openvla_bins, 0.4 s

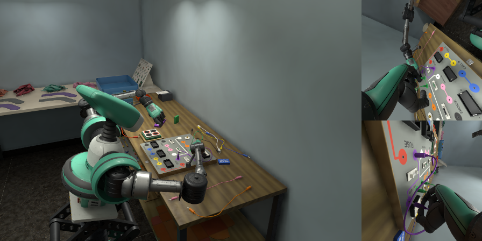R 131 196 1530, 60 39 70, -62 -33 72, 1, tips 18 35 106, 19 56 108, 6 45 62, -10 44 55, -22 42 50. L -128 29 1562, 36 74 57, -50 -36 79, 13, tips 17 -27 106, 18 -67 108, 6 -44 75, -10 -40 66, -21 -39 60. Base. Camera 1667, 0 -91 -41

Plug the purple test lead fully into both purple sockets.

128 131 129 128 128 128 0 128 128 128 128 128 128 128 128 128 128 128 128 128 128 128 128 128 128 128 128 128 34 128 128 128 128 128 128 128 128 128 128 128 128 128 128 128 128 128 128
